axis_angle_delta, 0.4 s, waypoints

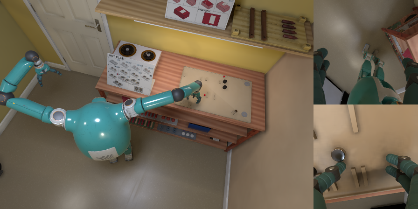R 168 -779 893, -4 -4 -100, -52 -85 5, 70, tips 0 -44 144, 12 43 145, -12 43 145. L 359 320 1195, 0 0 -100, 47 -88 0, 126, tips 0 75 145, 12 -74 147, -12 -74 147. Base. Camera -546 -268 2313, 45 -11 -89, -18 -98 3

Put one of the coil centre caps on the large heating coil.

right position: 0.7 0.3 1.3; rotation: 0.32 -0.40 0.86 1.3; gripper: 4.6; thumb: 0.0 1.3 -1.5; index: 0.0 -1.3 -1.5; middle: 0.0 -1.3 -1.5
base: 0.0 0.0 0.0
